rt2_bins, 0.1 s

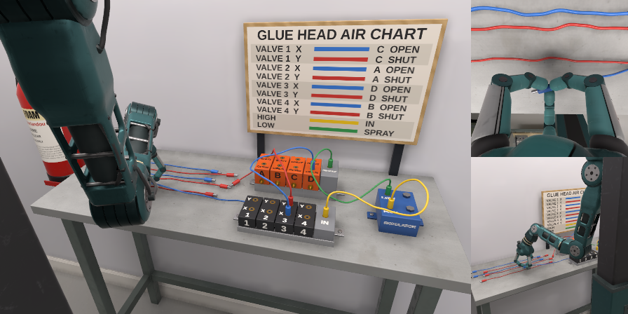R 420 220 33, 6 1 -100, -41 -91 -3, 8, tips 0 -12 135, 8 5 134, -14 8 136. Base. Camera -189 -326 534, 80 35 -48, 37 -93 -5

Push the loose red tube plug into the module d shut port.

0 119 145 131 128 129 132 255 128 129 128 128 128 128 128 128 128 128 128 128
